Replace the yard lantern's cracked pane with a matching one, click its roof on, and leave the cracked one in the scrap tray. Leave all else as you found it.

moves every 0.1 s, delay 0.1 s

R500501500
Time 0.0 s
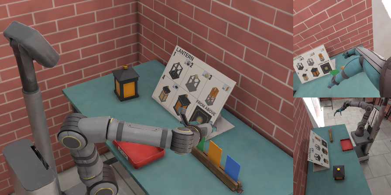C535 R538699490481542589598517512081t513490603i518589604m503590605e443678454

B499502500
B498509500
B496518500
B493527500
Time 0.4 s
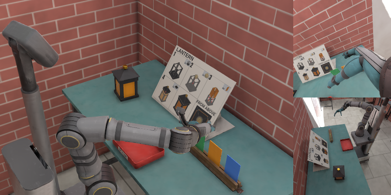C535 R536699491481542589598517512081t513490603i518589604m503590605e442678455

R500501501 B491536500
B489544500
B488550500
B487555500
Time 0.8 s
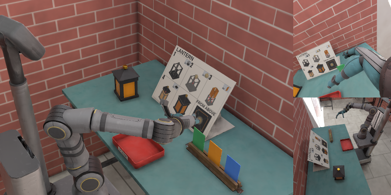C535 R523699502481542589598517512081t513490603i518589604m503590605e430678464

B485560500
B484565500
B484567500
B484568500
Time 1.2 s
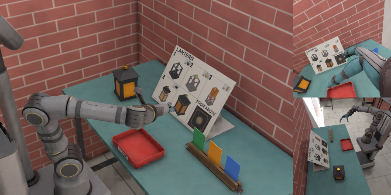C535 R502699519481542589598517512081t513490603i518589604m503590605e410678481

B483567500
B484566500
B485563500
B486559500
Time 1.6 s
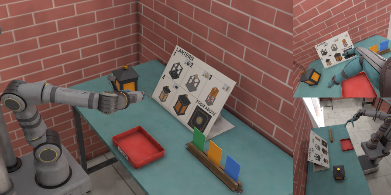C535 R479699538482542589598517512081t513490603i518589604m503590605e387678500

B487554499
B488547499
B490540500
B492533500
